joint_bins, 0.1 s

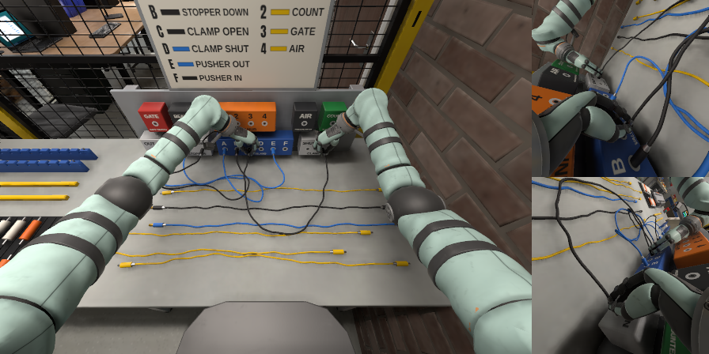R joints 60 21 -1 53 86 -113 -51, 626 -204 73, 23 -14 -96, -6 99 -15, 3, tips 14 33 104, 22 49 106, 5 50 106. L joints 65 21 -30 54 96 -84 -45, 626 62 73, 24 1 -97, 0 100 1, 3, tips 14 -35 104, 22 -50 106, 5 -50 105. Torso joints 252. Base. Head 0 45. Camera 130 0 553, 62 0 -78, 0 -100 0

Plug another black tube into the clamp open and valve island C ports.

116 131 129 156 135 120 151 19 127 120 129 129 134 129 128 133 129 119 138 126 157 123 127 154 18 127 137 130 128 122 128 129 122 129 128 128 128 128 128 128
